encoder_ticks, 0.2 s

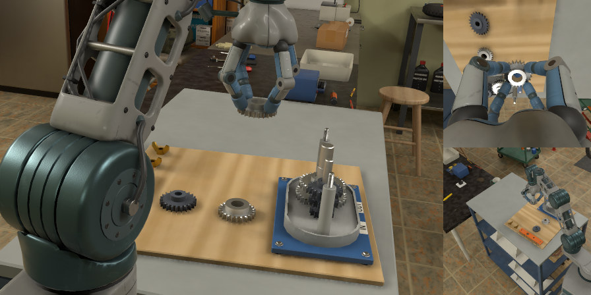R joints 11 10 28 65 -5 87 34, 638 -188 166, 1 0 -100, 63 -78 0, 46, tips 0 -33 156, 32 0 156, 0 32 156, -32 0 156. Torso joints 579. Base. Camera -221 -210 436, 92 8 -39, 11 -99 5
2178,2162,2366,2785,1994,3038,2440,46,0,-33,156,32,0,156,0,32,156,-32,0,156,579,0,0,2048

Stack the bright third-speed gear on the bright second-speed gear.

2218,2171,2331,2837,2082,3025,2312,31,0,-15,148,3,0,142,0,3,141,-3,0,141,579,0,0,2048
